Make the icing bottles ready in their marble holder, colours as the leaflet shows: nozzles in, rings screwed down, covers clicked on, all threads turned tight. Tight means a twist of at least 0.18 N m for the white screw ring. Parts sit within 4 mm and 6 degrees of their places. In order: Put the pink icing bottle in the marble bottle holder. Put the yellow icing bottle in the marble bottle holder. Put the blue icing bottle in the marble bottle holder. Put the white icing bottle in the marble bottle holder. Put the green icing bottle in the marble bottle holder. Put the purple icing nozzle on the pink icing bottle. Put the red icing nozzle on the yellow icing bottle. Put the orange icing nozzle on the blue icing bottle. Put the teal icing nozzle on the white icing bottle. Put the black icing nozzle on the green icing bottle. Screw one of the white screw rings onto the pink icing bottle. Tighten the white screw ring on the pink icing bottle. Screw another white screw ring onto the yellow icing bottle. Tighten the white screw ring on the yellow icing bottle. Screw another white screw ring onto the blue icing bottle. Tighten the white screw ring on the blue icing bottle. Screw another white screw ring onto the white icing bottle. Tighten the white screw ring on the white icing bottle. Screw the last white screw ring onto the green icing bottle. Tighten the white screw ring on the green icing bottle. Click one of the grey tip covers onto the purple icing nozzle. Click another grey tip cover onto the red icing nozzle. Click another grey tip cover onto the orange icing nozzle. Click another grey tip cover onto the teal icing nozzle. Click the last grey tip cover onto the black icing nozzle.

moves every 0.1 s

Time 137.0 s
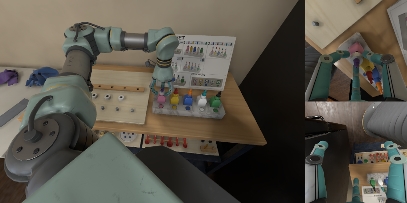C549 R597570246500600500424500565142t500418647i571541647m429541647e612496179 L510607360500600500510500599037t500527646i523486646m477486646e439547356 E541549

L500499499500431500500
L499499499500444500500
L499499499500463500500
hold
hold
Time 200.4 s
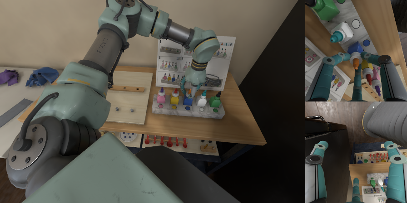C549 R597570246500600500424500565142t500418647i571541647m429541647e611496179 L544608356500600500483500401027t500521646i515485646m479494646e476527354 E541549

L499499500500498500500
Li493521492m521496492
hold
hold
hold
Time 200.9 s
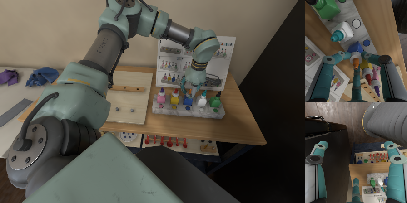C549 R597570246500600500424500565142t500418647i571541647m429541647e611496179 L544608356500600500488500401027t500522647i518487646m481492646e477527354 E541549

L499498499t500490496i490513494m515501495
Lt500496498i497506498m506500498
L499497499t500501500i500499500m499500500
L499494499500500500500t500502500i502499500m498499500
L498479499500493500500t500503500i503498500m498498500
L495461499500483500500t500504500i504498500m497498500
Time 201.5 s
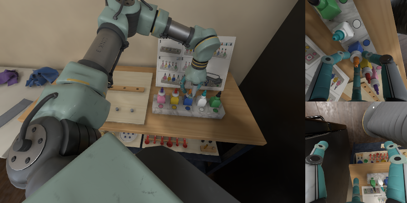C549 R597570246500600500424500565142t500418647i571541647m429541647e611496179 L544606356500600500490500400033t500525647i520485646m478490646e476527354 E541549

L484446501500469499500t500511500i510496500m491493500
L469441503500457500500t500511500i511496500m491492500
L450453506500448500500
L434470508500444500500i505499500m496496500
L424491510500443500500
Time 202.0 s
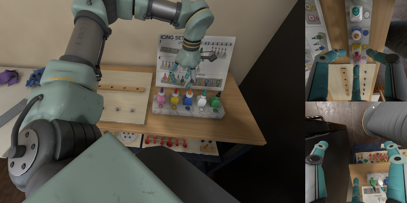C549 R597570246500600500424500565142t500418647i571541647m429541647e611496179 L530589358500600500546500411056t500537647i531482647m469482646e463517352 E541549

L419505511500442500500
L419514510500442500500
L419519510499442500500
L419520509499442500500e425536490
L419521509499442500500e426541485
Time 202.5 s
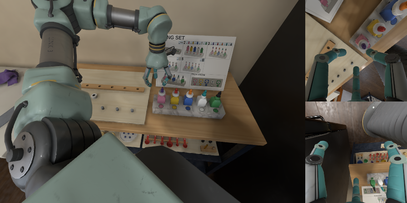C549 R597570246500600500424500565142t500418647i571541647m429541647e612496179 L500594362501600500594499465057t500537647i531482647m468482646e433525350 E541549

L419520509500442501500e428548481
L419520510500442501500e431548475
L419520510500442501500e436545470
L419520510500442501500
L419521509500442501500
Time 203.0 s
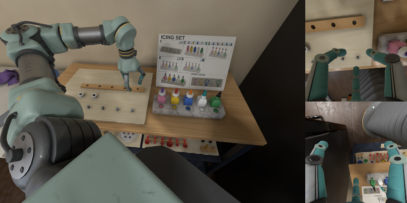C549 R597570246500600500424500565142t500418647i571541647m429541647e612496179 L470602367501600500592499538057t500537647i531482647m468482646e407542341 E541549

L420520509500443501500
L420520509500443501500
L420520509500443501500
L419521510500442501500
L419521509500442501500e473536460
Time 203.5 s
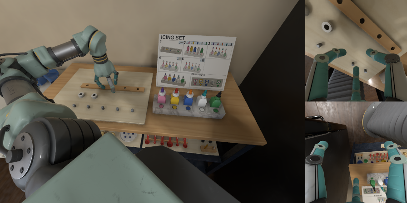C549 R597570246500600500424500565142t500418647i571541647m429541647e612496179 L441610371501600500542500591057t500537647i531482647m468482646e390559325 E541549

L421523510500442501500e478529464
L425525509500444501500e482523468
L439527507500451501500e488515477
L455527505500460501500e491508483
L473519502500474501500e495504490
